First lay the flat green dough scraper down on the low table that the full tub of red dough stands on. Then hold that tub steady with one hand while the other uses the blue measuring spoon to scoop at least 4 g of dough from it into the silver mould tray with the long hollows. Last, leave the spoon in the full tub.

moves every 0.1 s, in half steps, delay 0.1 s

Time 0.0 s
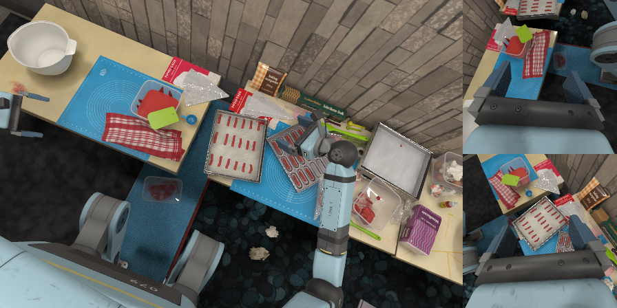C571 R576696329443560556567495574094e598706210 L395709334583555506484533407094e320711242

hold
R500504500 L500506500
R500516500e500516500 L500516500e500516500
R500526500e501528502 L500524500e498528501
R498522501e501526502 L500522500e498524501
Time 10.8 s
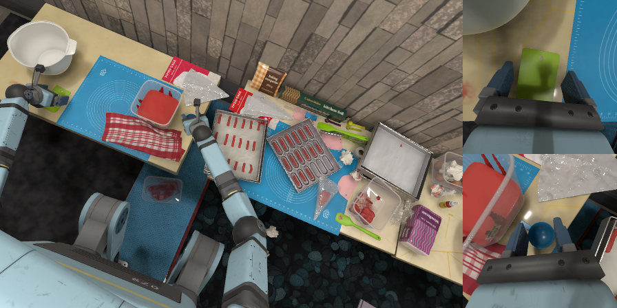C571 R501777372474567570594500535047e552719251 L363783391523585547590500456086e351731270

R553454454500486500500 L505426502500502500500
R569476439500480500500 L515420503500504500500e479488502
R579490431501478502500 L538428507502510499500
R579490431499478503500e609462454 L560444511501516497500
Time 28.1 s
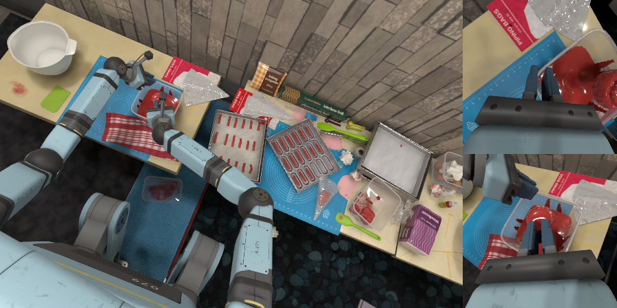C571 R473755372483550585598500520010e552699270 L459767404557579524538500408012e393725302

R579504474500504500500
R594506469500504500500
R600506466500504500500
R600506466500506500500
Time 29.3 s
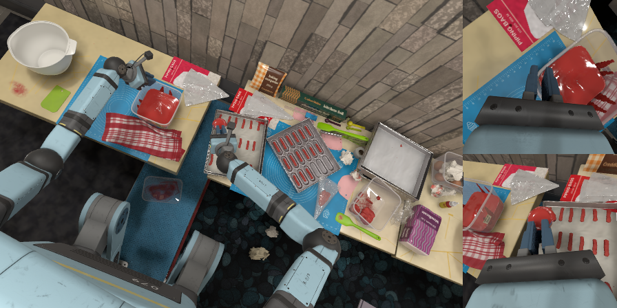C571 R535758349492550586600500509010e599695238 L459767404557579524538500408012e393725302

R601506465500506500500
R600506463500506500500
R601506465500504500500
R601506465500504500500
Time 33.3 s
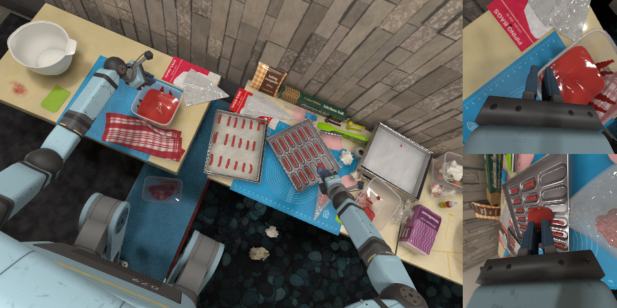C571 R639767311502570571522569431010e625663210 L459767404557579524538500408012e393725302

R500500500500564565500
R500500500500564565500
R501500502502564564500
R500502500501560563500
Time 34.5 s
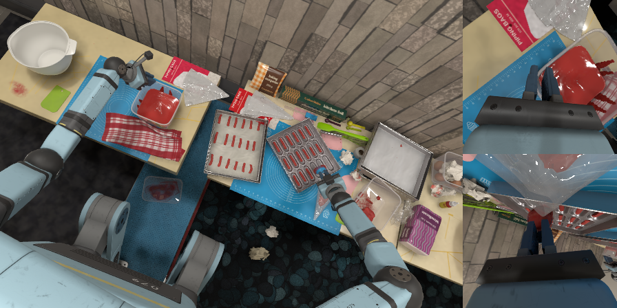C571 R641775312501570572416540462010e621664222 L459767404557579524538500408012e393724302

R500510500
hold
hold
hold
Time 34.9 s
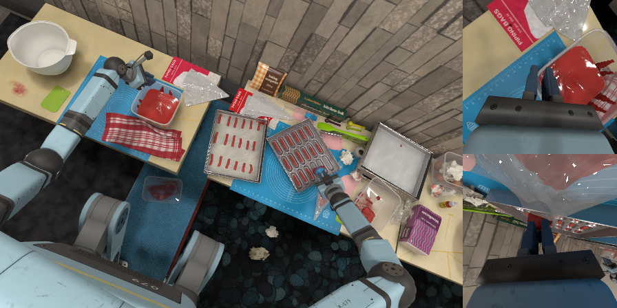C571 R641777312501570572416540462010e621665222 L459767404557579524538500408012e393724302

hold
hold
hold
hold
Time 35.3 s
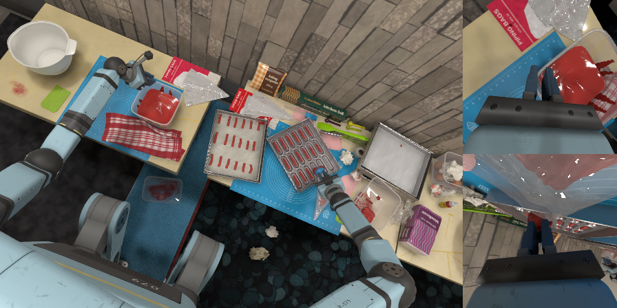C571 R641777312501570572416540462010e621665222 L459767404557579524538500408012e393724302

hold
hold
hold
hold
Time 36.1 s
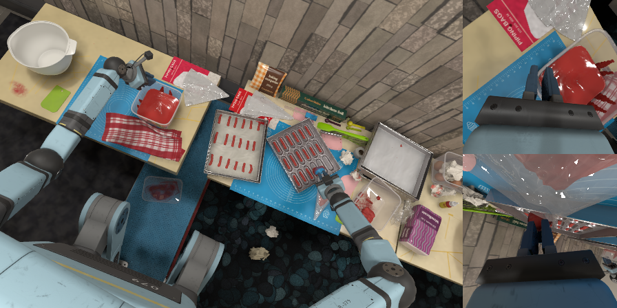C571 R641777312501570571416540462010e621665222 L459767404557579524538500408012e393724302

hold
hold
R497500504
R496500509e499508498
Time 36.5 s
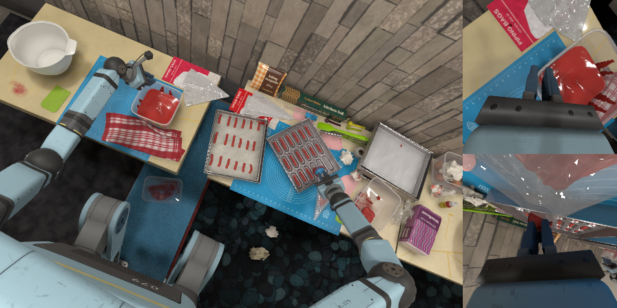C571 R641777312501570571416540462010e621665222 L459767404557579524538500408012e393724302

R495500512
R494502510
R492500511
R492500511
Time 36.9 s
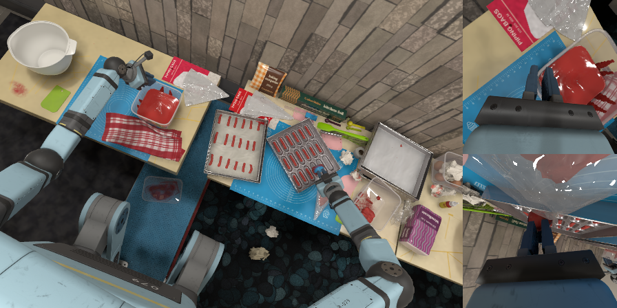C571 R640777315501570571416540462010e620666223 L459767404557579524538500408012e393724302

R493500513
R493500513
R493500513
R495500512
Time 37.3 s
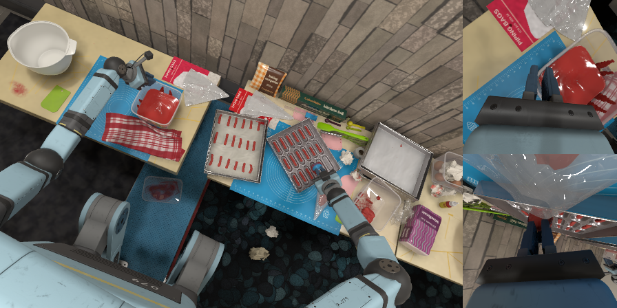C571 R638777317501570571416540462010e620667224 L459767404557579524538500408012e393724302

R495500512
R494500510
R492498511
R493498513
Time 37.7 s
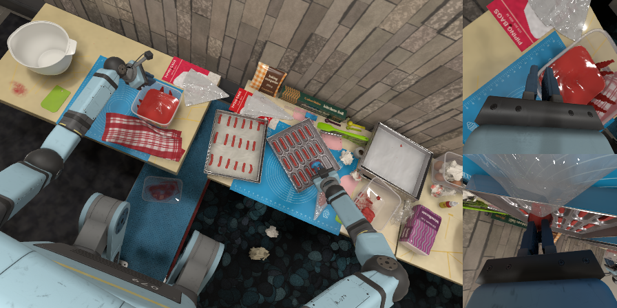C571 R637777320501570571416540462010e619667226 L459767404557579524538500408012e393724302

R493496513
R494496510
R494496510
R494496510
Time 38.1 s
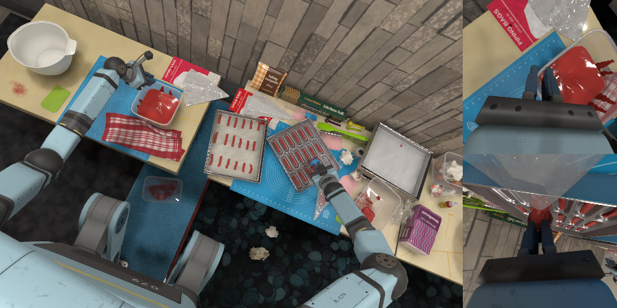C571 R636776322501570571416540462010e618667228 L459767404557579524538500408012e393724302

R494498510
R495498512
R493496513
R491490514
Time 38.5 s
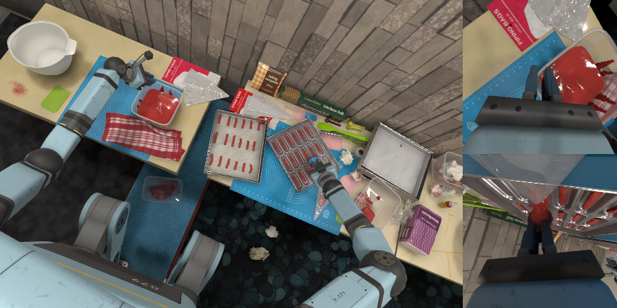C571 R634775325501570571416540462010e618667229 L459767404557579524538500408012e393724302

R493474513
R494458510
R497458506
R498468505
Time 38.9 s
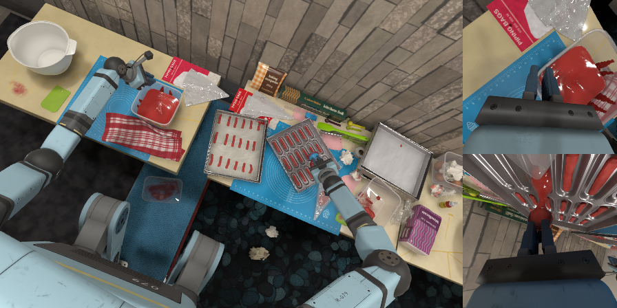C571 R633768327501570572416540462010e620662228 L459767404557579524538500408012e393724302

R497484504
hold
R500500500
hold
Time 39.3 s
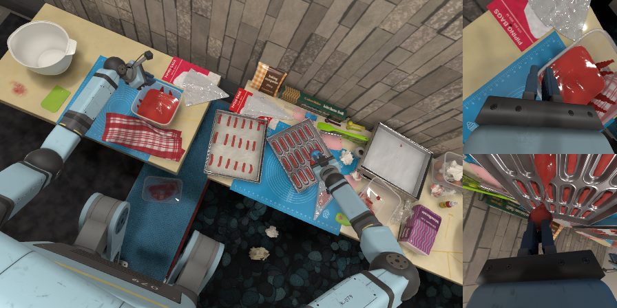C571 R632765328501570571416540462010e620660228 L459767404557579524538500408012e393724302

hold
hold
hold
hold
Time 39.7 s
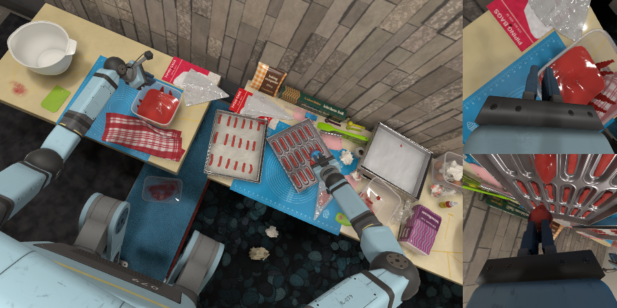C571 R633765328501570572416540462010e620660228 L459767404557579524538500408012e393724302

hold
hold
hold
hold
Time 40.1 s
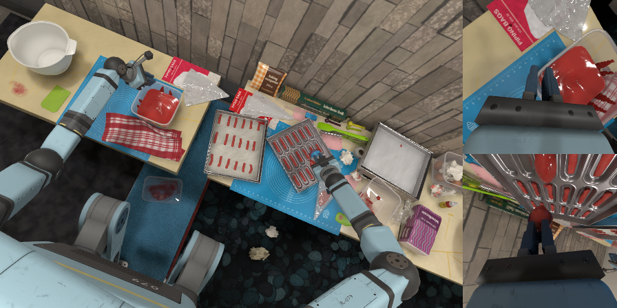C571 R633765328501570572416540462010e620660228 L459767404557579524538500408012e393724302

hold
hold
hold
hold
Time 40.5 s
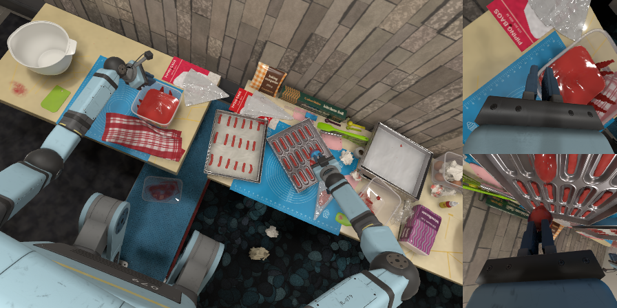C571 R633765328501570572416540462010e620660228 L459767404557579524538500408012e393724302

hold
hold
hold
hold
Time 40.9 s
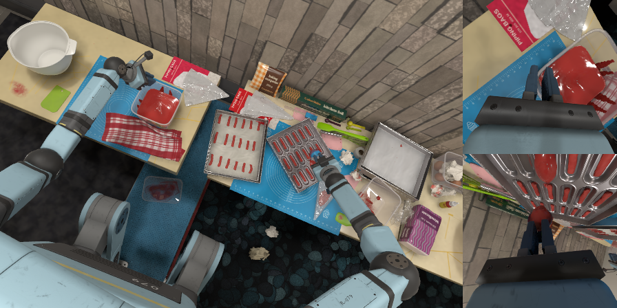C571 R633765328501570572416540462010e620660228 L459767404557579524538500408012e393724302

hold
hold
hold
hold
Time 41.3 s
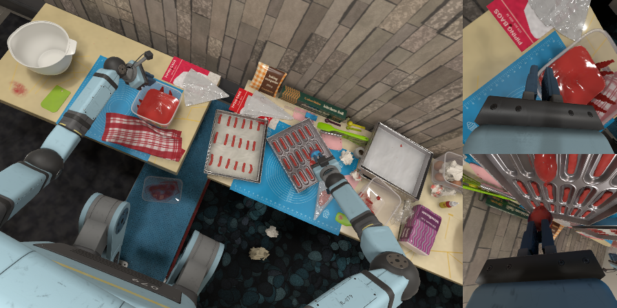C571 R633765328501570572416540462010e620660228 L459767404557579524538500408012e393724302

hold
hold
R500500500501484484500
R500502500500468466500
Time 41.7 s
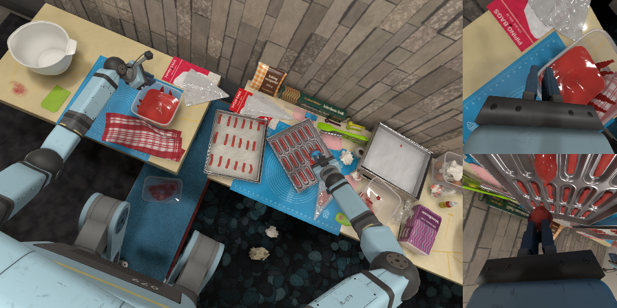C571 R633765328501570572416540462010e620660228 L459767404557579524538500408012e393724302

R500502500499452451500
R500500500501442441500
R500498500501436436500
R502500499500436435500
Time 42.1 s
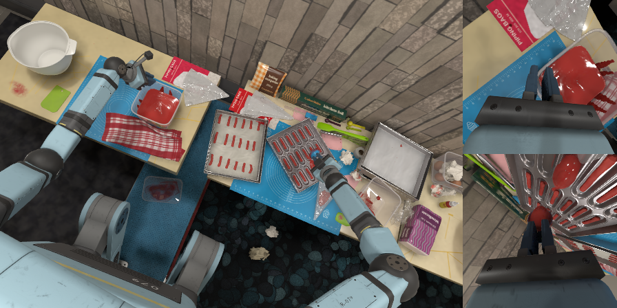C571 R632765328501570572460566436010e620661226 L459767404557579524538500408012e393725302

R500500500501436434500
R500502500501438434500
R500502500500438435500
R500498500501436436500
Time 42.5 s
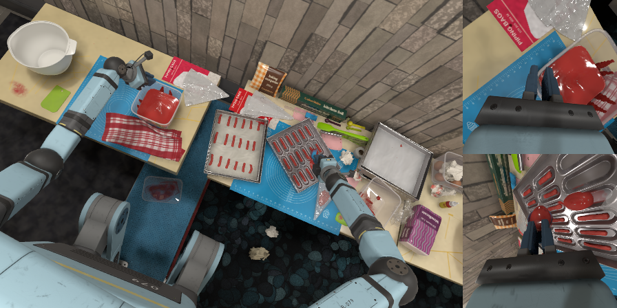C571 R633765328501570571530568433010e621663225 L459767404557579524538500408012e393724302

R500500500501436436500
R500502500501438436500
R498500501500450448500
R498500501500462462500
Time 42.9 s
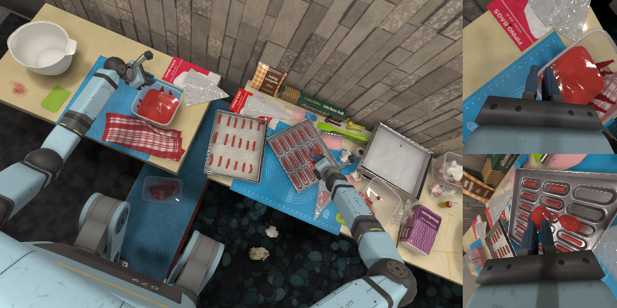C571 R633765328501570571583539461010e621664224 L459767404557579524538500408012e393724302

R486498503503476476500
R471496506506488486500
R449494511510490484500
R429492515512486480500
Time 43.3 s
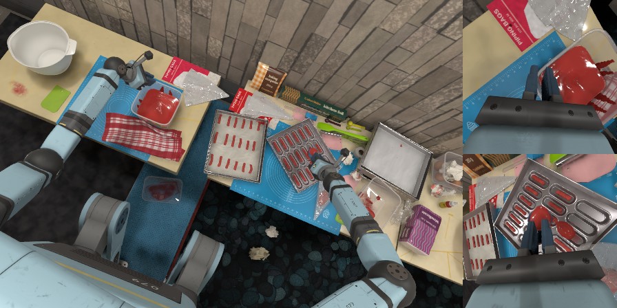C571 R628765329502568573594523477010e621666222 L459767404557579524538500408012e393724302

R414488520514482479500e496528488
R406488522513482477500e493530495
R399488523512484480500
R399488526510486484500
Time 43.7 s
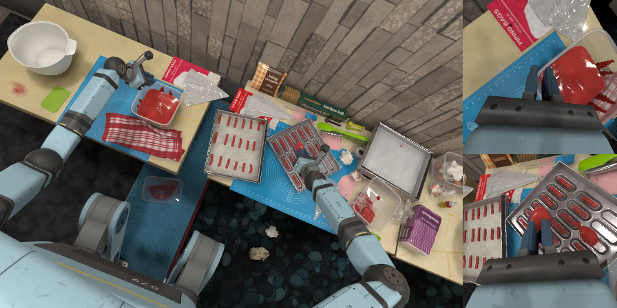C571 R608762334503560580599508491010e619672221 L459767404557579524538500408012e393725302

R398490529506488490500
R398490529503490494500
R399492528501492497500
R399494528499494498500
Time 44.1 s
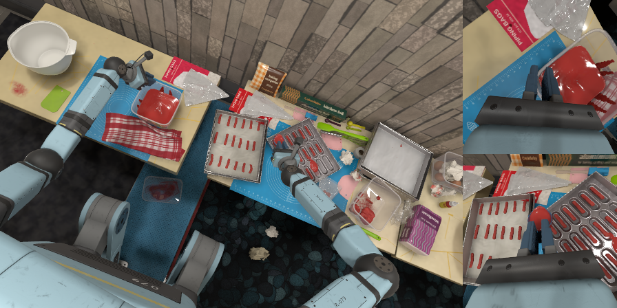C571 R589760339500557582600501499010e616672228 L459767404557579524538500408012e393725302

R399492531497494499500
R400494530497494499500
R400492530498494501500
R399494528498496501500
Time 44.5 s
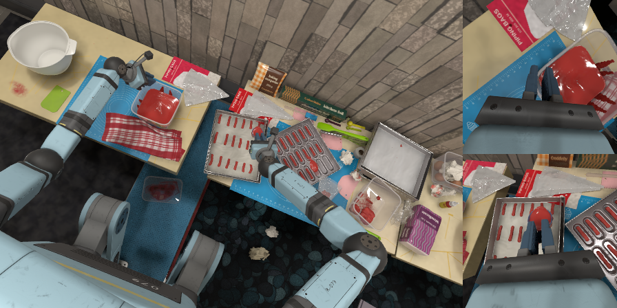C571 R564758347497558581600500504010e608672244 L459767404557579524538500408012e393725302

R399492531497496499500
R399492531497494499500
R400492530
R399494528498496501500
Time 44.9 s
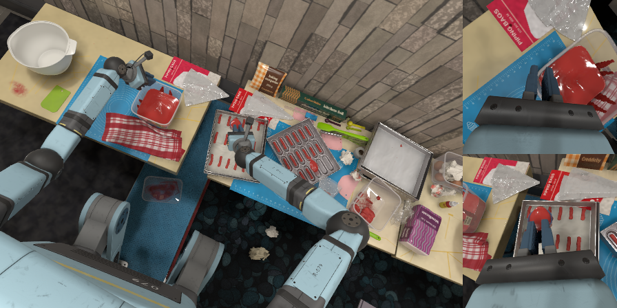C571 R541757354494560580600500508010e597672257 L459767404557579524538500408012e393725302

R399492528498494501500
R400492530497494499500
R400492530497496499500e431496554
R399492528498496501500e428494552
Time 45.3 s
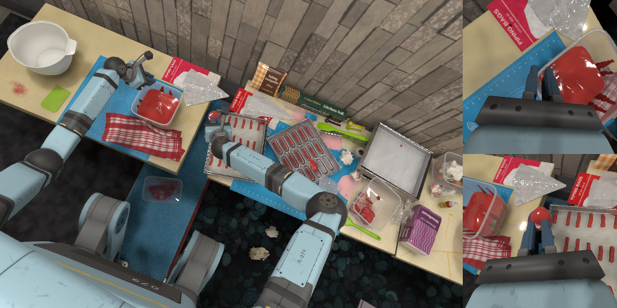C571 R519755361491561579599500512010e583672269 L459767404557579524538500408012e393725302

R399494526496496500500e424492549
R399494528493496499500
R399496528487498498500
R401496527485498497500
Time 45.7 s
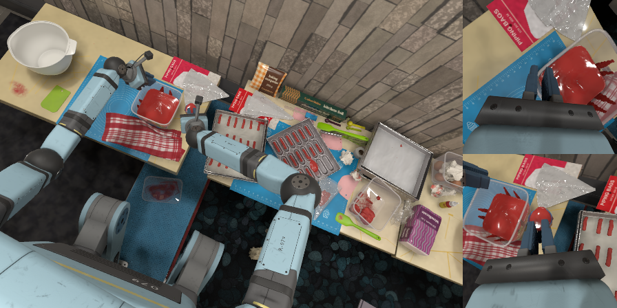C571 R497754367489564576599500514010e564670281 L459767404557579524538500408012e393724302

R400498525483498498500
R404504523480500497500
R420526524477500494500
R440548523473500496500e404544503
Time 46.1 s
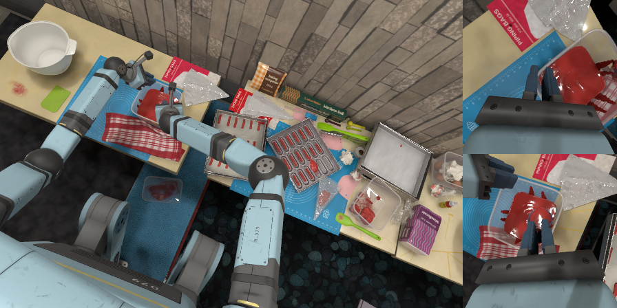C571 R475754373490575566599500515010e541668288 L459767404557579524538500408012e393724302

R466566518476500497500e423566486
R490572512478500498500
R499558507486500498500
R503544501493500499500
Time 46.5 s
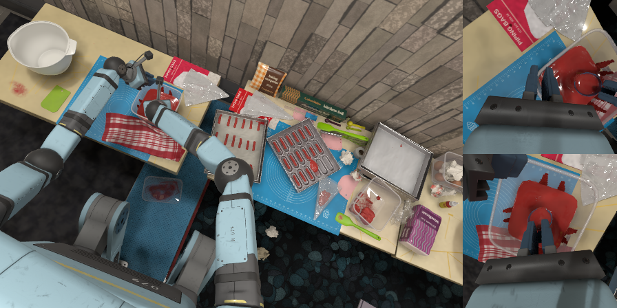C571 R469768377492585551599501515010e526680285 L459767404557579524538500408012e393724302

R503532501497500499500
R503522501
R500514500
hold
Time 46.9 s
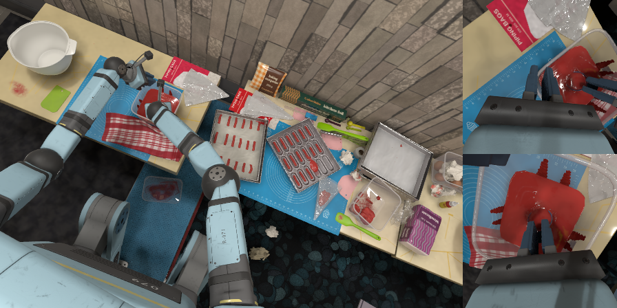C571 R469774377492587550599500515010e522684283 L459767404557579524538500408012e393724302

hold
R502500499
hold
hold
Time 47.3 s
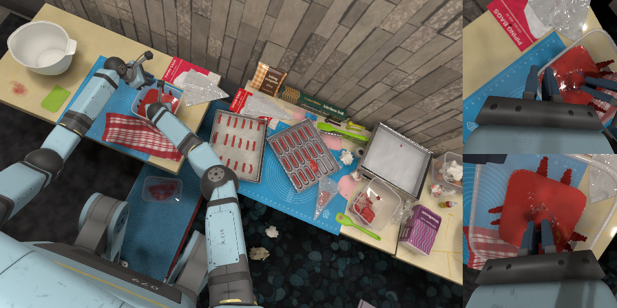C571 R469774377492586550599500515010e522684283 L459767404557579524538500408012e393725302

hold
hold
R500500500499500498522 L500504500500500500525
hold
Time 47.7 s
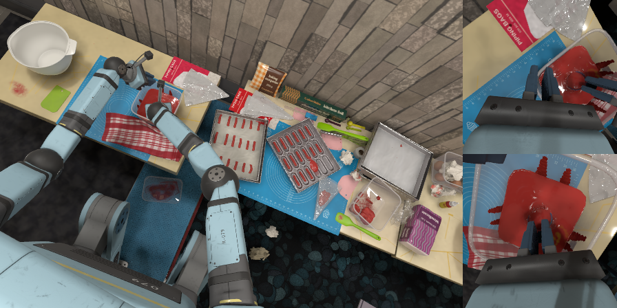C571 R469774377492587550599500515010e522684283 L459767404557579524538500408012e393725302

hold
hold
hold
hold
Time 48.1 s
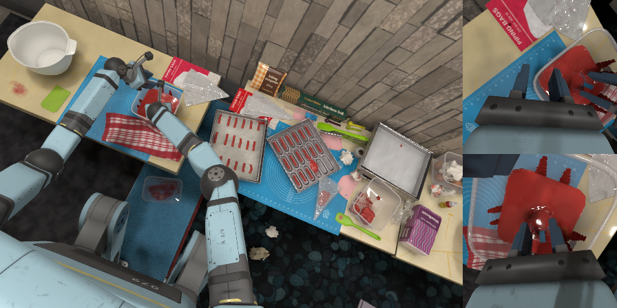C571 R469774377493587549599500515032e521684283 L459767404557579524538500408037e393725301

R500496500 L500496500
R500482496 L500488500
R501466493 L500478500
R502450490 L498464501
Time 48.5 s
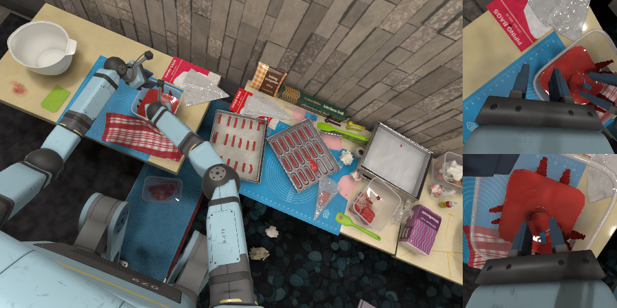C571 R469772377493587549599500515032e526681285 L459766404557579524538500408037e393725301

R506440486e551448520 L493452499
R510432477e563438517 L484442495
R518426466e573436514 L470438491
R528424454e582434506 L457444487e454500495
